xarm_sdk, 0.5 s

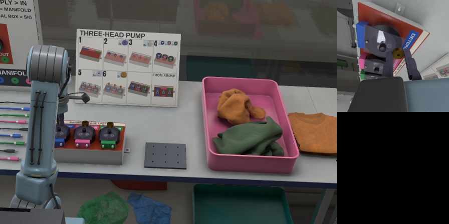R 475 9 122, 0 0 -100, 84 54 0, 22. Camera -809 -322 1177, 79 -3 -61, 1 -100 5
arm.set_servo_cartesian([474.6, 9.4, 121.8, 179.9, -0.1, 122.7])
arm.set_gripper_position(261)

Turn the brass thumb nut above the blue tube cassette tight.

arm.set_servo_cartesian([473.7, 19.9, 121.7, 179.9, -0.1, 63.7])
arm.set_gripper_position(0)
